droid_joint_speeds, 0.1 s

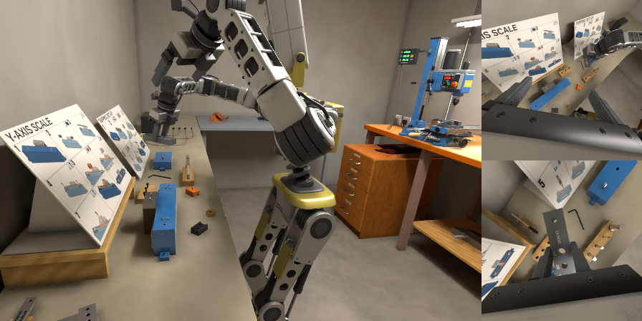R joints 102 39 -95 102 -99 97 105, 486 -193 211, 23 -24 -94, -69 -73 1, 34. L joints 92 57 -41 105 -71 90 6, 424 190 451, 41 -62 -67, -79 -60 8, 110. Torso joints 447. Base. Camera 449 893 480, -25 -92 -32, -97 25 5

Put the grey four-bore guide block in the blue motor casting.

[-0.13, 0.69, -0.02, 0.07, 0.04, -0.34, -1.85, 1.00, -0.02, 0.03, 0.01, -0.01, 0.02, 0.00, -0.03, 0.00, 0.000, 0.000, 0.000, 0.00]
